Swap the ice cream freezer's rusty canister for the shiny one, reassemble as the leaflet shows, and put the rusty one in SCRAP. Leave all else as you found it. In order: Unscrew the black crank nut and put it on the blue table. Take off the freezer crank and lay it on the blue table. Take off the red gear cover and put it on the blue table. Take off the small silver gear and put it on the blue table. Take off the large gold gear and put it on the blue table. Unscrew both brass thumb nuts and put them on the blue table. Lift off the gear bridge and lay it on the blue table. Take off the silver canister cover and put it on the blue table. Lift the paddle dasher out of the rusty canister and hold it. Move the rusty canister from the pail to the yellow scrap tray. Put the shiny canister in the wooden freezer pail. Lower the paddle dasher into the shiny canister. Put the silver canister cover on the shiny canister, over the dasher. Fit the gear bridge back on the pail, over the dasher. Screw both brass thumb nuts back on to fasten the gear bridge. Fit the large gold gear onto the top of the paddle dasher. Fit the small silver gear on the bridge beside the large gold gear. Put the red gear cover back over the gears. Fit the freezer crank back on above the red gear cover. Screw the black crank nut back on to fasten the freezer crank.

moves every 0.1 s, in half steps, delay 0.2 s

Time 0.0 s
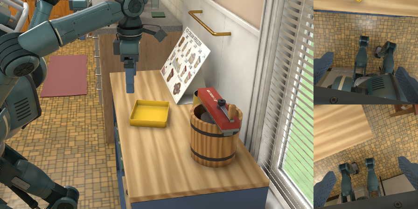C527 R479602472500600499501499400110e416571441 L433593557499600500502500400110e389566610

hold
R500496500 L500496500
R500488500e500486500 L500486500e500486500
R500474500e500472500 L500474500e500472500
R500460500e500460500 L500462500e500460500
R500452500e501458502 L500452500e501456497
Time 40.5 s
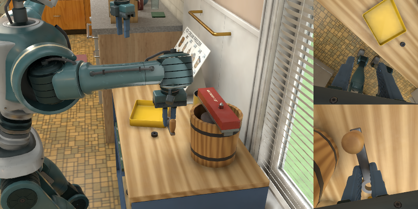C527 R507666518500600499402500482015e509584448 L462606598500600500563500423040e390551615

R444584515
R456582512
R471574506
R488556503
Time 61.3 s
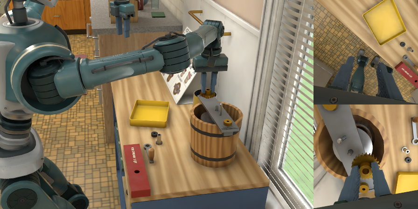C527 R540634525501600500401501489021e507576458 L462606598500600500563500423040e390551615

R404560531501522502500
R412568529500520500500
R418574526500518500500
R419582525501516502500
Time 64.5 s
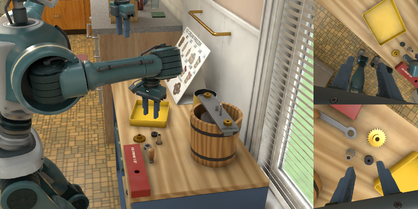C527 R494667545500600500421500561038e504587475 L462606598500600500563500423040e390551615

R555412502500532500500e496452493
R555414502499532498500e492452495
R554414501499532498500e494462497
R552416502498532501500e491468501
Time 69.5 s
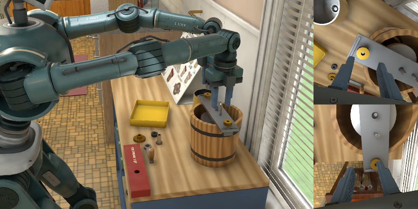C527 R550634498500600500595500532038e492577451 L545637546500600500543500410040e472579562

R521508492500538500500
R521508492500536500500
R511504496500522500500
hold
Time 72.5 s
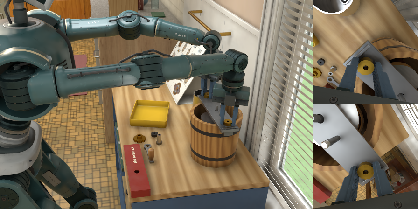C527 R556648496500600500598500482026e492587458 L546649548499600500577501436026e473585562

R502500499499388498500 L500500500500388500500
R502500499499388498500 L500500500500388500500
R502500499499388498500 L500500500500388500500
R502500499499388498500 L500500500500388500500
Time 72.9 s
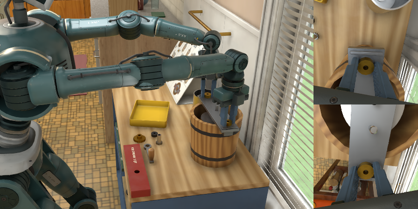C527 R556648496500600500580500560026e492588458 L546649548499600500599501512026e473585562

R502500499499388498500 L500500500500388500500
R502500499499388498500 L500500500500388500500
R502500499500388500500 L500500500500388500500
R502500499500388500500 L500500500500388500500
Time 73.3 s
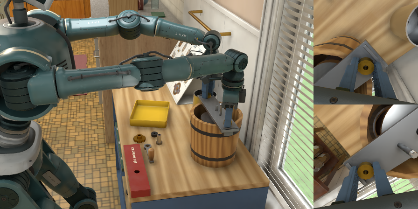C527 R556648496500600499512501599026e492589457 L546649548499600500560500580026e473585561

R502500499502388499500 L500500500500388500500
R502500499502388499500 L500500500500388500500e498506508
R503500501499388498500 L500500500500386500500
R503500501499388498500 L500500500500388500500
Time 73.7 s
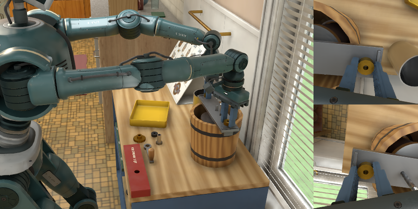C527 R556648496500600500436500577026e492589457 L546649548499600500483499599026e473584561

R502500499500388500500 L500500500500388500500
R500500500500386500500 L500500500500388500500
R500500500502388499500 L500500500500388500500
R500500500500388500500 L500500500500388500500
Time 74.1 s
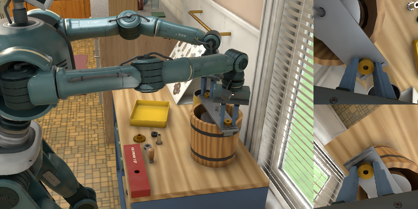C527 R556648496500600499400500507026e492589457 L546649548499600500416499555026e473585561

R500500500499388498500 L500500500500388500500
R500500500499388498500 L500500500500388500500
R500500500500388500500 L500500500500388500500
R500500500500388500500 L500500500500388500500
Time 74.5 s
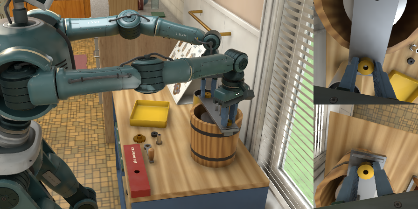C527 R556648496500600499427500432026e492590457 L546649548499600500403499477026e473584561

R500500500500394500500 L500500500500394500500
R500500500500432500500 L500500500500432500500
R500500500500474500500 L500500500500474500500
hold
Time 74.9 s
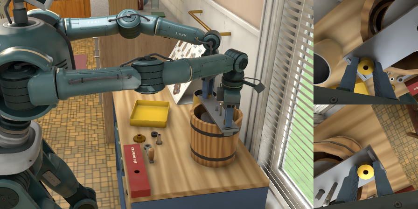C527 R556648496500600500494500400026e492590457 L546649548499600500445500416026e473584561

hold
R500500500500500500511 L500500500500500500511
hold
hold
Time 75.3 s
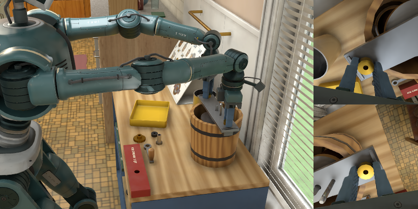C527 R556648496500600500499500400027e492590457 L546649548499600500449500414027e473584561

hold
R500500500500508500500 L500500500500508500500
R500500500500548500500 L500500500500548500500
R500500500500590500500 L500500500500590500500
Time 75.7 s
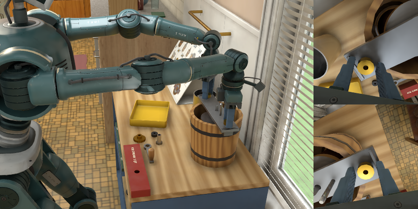C527 R556648496500600500498500400037e492590457 L546649548499600500449500414037e473584561

R500498500500612500500 L500500500500612500500
R500498500500618500500e500490500 L500502500500618500500e500502500
R500500500500618500500 L500500500500618500500
R500500500500618500500 L500500500500618500500
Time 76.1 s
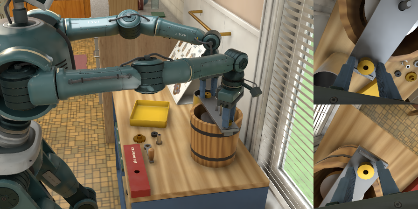C527 R556648496500600499439500421037e492590457 L546649548499600500408499462037e473584561

R501502502502618499500 L500500500500618500500
R501500502502618499500 L500500500500618500500
R502500499500618500500 L500500500499618498500
R500500500501618502500 L500500500499618498500
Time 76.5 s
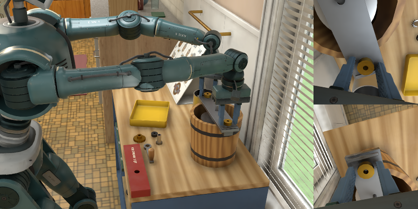C527 R556648496500600500400500495037e492589457 L546649548499600500411499545037e473585562

R500500500501618502500 L500500500500618500500
R500500500500618500500 L500500500502618499500
R500500500500618500500 L502500499500618500500
R498500501500618500500 L501500502500618500500
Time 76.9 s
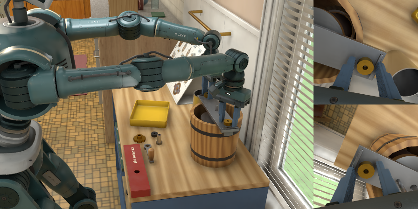C527 R556648496500600500431500572037e492589458 L545649548499600500475500597037e473586563

R500500500500618500500 L500500500500618500500
R500500500500618500500 L500500500500618500500
R500498500500620500500 L500500500500618500500
R500500500500618500500 L500500500500618500500
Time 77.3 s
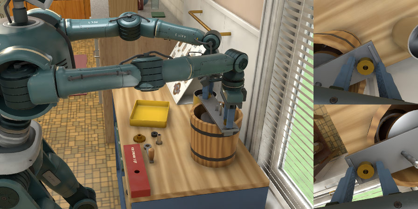C527 R556648496500600500509500600037e492589457 L546649548499600500557500582037e473586563

R502500499500618500500 L500500500500620500500
R500500500500618500500 L500502500500620500500
R500500500501618502500 L500502500500618500500
R500500500501610502463 L500500500500610500463
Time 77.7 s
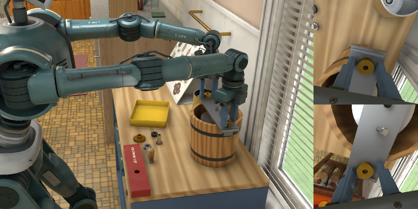C527 R556648496500600499581500558037e492588458 L546649548499600501600501510037e473587563

R498500501500572500500 L500498500500570500500
L500500500498526501500
hold
R502498499500492500500 L500500500500492500500
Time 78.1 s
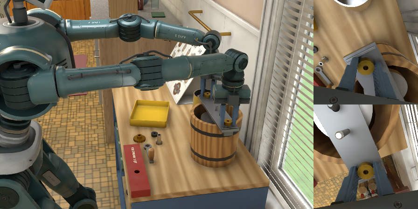C527 R556648496500600499600500499027e492588458 L546649548499600500586501449027e473588563

R502498499500452500500 L500500500500452500500
R502498499500410500500e496494500 L500500500500410500500
R502498499500386500500 L500500500500386500500e501490497
R502498499500382500500 L500500500500382500500
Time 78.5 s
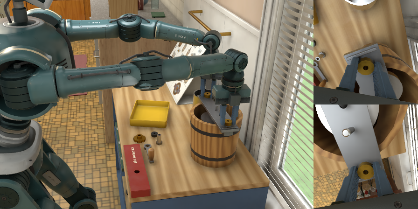C527 R556648496500600500598500521026e492588458 L546649548499600500595501470026e473588563

R502498499499380498500 L500500500500382500500
R502498499499380498500 L500500500500382500500
R503498501500380500500 L500500500500382500500
R503498501500382500500 L500500500500382500500
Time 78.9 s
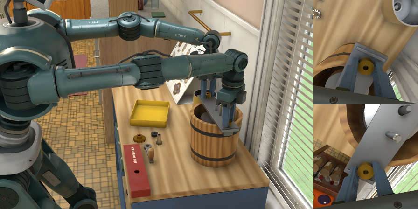C527 R556648496500600499549501587026e492588458 L546649548499600500586501552026e473586563

R503498501501380497500 L500500500500382500500
R503498501501382497500 L500500500500382500500
R503498501502382499500 L500500500500380500500
R503498501500382500500 L500500500498380501500
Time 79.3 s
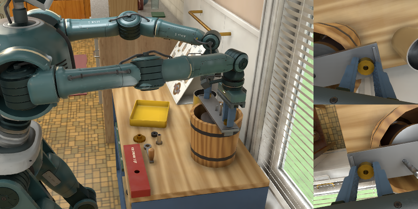C527 R556648496500600499466500594026e492588458 L546649548500600500518500598026e473586563

R503498501500380500500 L500500500498382501500
R501498502499380498500 L500500500500382500500
R501498502501382497500 L500500500500382500500
R501498502500382500500 L500500500500382500500
